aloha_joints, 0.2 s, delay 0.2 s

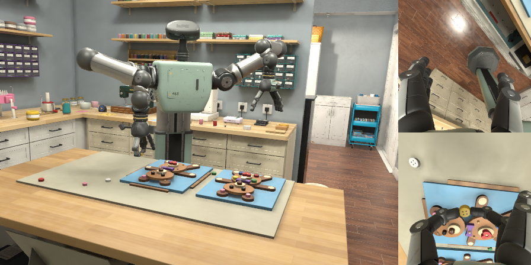R joints 112 50 -120 109 -74 9 -4, 502 -292 952, 1 0 -100, -87 49 -1, 15, tips 0 -17 128, 23 98 133, 0 16 130, -23 103 129. L joints 167 60 -145 130 -84 35 -125, 373 350 1133, 0 0 -100, 0 -100 0, 126, tips 0 76 145, 23 -74 147, 0 -74 147, -23 -74 147. Torso joints 742. Base. Camera 1846 -493 1324, -93 31 -19, 31 95 4
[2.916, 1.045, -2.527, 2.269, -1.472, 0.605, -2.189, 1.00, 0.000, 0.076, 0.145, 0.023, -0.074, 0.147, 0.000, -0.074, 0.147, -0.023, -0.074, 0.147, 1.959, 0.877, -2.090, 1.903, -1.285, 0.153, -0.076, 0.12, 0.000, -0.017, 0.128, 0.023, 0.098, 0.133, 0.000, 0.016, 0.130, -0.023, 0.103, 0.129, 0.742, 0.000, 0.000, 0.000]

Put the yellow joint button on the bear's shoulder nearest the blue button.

[2.918, 1.045, -2.526, 2.270, -1.472, 0.607, -2.189, 1.00, 0.000, 0.076, 0.145, 0.023, -0.074, 0.147, 0.000, -0.074, 0.147, -0.023, -0.074, 0.147, 1.864, 0.689, -2.017, 1.872, -1.246, 0.134, 0.360, 0.00, 0.000, -0.009, 0.124, 0.023, 0.098, 0.133, 0.000, 0.003, 0.123, -0.023, 0.103, 0.129, 0.742, 0.000, 0.000, 0.000]
